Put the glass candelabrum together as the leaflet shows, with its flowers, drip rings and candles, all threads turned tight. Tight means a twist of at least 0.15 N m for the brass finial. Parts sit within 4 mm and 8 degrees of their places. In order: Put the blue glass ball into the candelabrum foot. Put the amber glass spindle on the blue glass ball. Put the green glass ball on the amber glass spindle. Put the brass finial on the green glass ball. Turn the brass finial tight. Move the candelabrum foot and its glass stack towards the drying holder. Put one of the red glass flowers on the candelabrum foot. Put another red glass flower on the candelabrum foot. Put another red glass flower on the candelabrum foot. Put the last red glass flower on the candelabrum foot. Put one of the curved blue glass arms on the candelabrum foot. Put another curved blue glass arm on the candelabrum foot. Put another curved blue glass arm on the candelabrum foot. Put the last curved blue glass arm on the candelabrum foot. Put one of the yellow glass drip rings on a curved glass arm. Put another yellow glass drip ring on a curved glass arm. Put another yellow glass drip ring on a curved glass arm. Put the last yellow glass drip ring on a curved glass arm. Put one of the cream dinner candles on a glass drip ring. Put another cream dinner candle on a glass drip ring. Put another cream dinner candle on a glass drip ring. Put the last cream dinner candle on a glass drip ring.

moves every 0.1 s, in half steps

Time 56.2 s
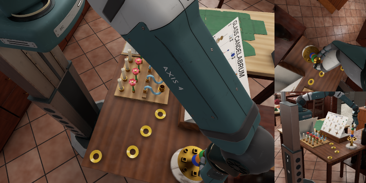C558 R546630273527580554465560428025t516527624i521567625m504567625e482522315

R491500511500608500500t500506499
R493500512502610501500t500505499i500496499
R494500513502610501500
R499500514502606501500t501506499
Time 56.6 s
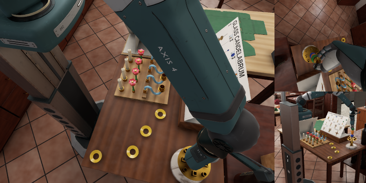C558 R545630274558580517424560476025t516527624i522567625m504567625e481516318

R500500513500596500500t501505499
R501500511500582500500
R504500508500560500500t500506499
R503500505502542501500t500504500i499498500
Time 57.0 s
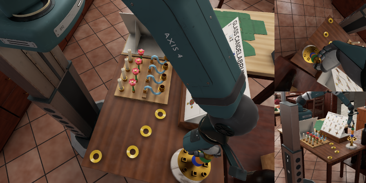C558 R545630275558580482424560524025t516527624i522567625m504567625e483515321

R500500503500522500500t500501500i500499500m500500499
R502500501t500499500i500501500m500501500
R502500501500500500500t500497500i500503500m500504501
Rt500495500i500505500m500506501
